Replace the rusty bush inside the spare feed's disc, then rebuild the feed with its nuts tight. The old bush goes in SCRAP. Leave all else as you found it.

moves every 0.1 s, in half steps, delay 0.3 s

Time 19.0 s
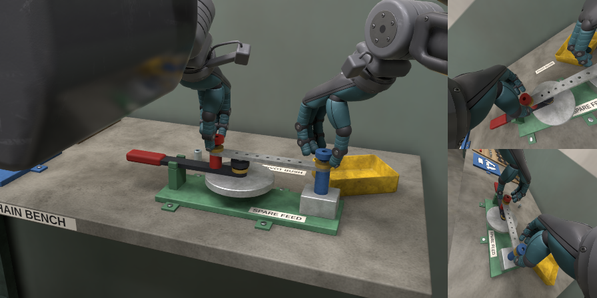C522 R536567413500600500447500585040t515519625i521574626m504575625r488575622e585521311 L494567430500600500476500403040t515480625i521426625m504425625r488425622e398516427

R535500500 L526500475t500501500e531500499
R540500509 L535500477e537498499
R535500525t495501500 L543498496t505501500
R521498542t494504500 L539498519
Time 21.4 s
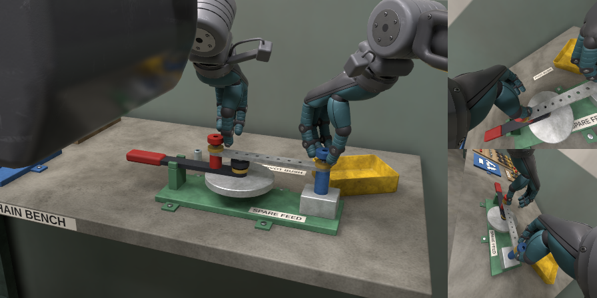C522 R538566413500600500447500585020t515529624i521564625m504566625r488561622e586519310 L503566433500600500476500403040t517480624i521426625m504425625r488425622e407516427

hold
hold
hold
hold
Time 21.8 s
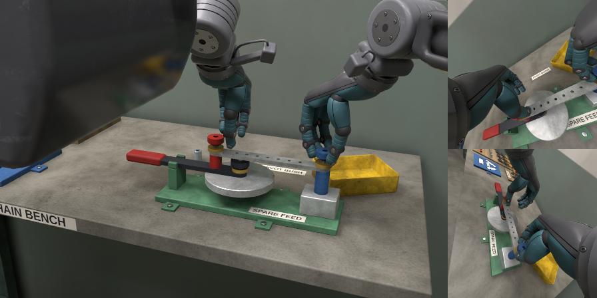C522 R538566413500600500447500585020t515530624i521563625m504566625r488561622e586519310 L504566432500600500476500403040t515480624i521426625m504425625r488425622e408516426

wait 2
L472498490e476496505
L447496476t500495500i500506500m500506500r500506500e456496507
L452496481t500489500i500512500m500512500r500512500
L481498491i500513500m500512500r500512500
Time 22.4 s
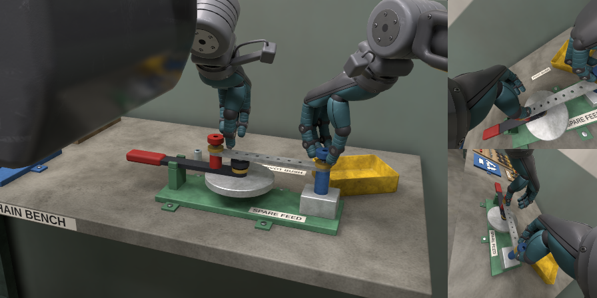C522 R538566413500600500447500585020t515530624i521563625m504565625r488561622e586519310 L504566432500600500476500403040t515480624i521426625m504425625r488425622e408516426

L500498500t500491501i500506500m500505500r500506500
Lt500501500r500506500
Lt501495498i500506498m500501499
Lt501488496i499510497m500504498
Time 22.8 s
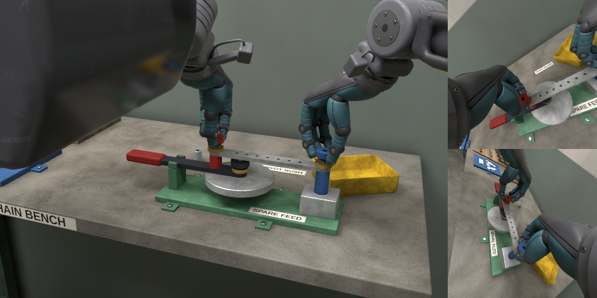C522 R538567413500600500447500585019t515530624i521563625m504565625r488561622e586519310 L497566429500600500476500403023t515473624i521435626m504435625r488435622e401516427

Lt502484495i499511496m500505498
hold
Lt501484495i500512496m500506498r500502500
Lt501485496
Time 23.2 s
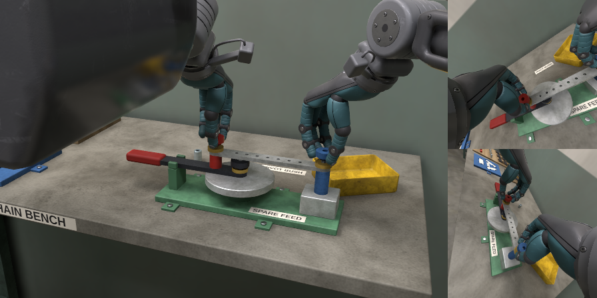C522 R538566413500600500447500585019t515530624i521563625m504565625r488561622e586519310 L497566429500600500476500403021t515472624i521436626m504436625r488441622e401516427

hold
Li499512497
hold
R502496501 L501498502
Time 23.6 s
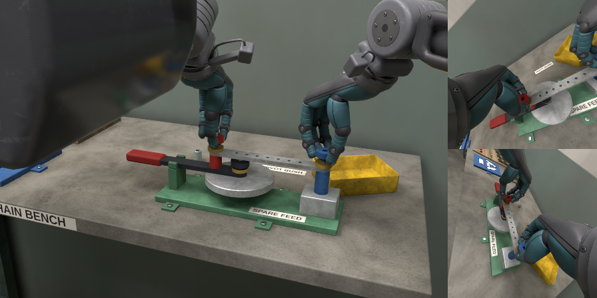C522 R538566413500600500447500585019t515530624i521563625m504565625r488561622e586519310 L497566428500600500476500403020t515471624i522436625m503437625r488443622e401516427

R503492503 L501494502
R503492503 L501492502
Rt501517495m500494498r500499500
hold
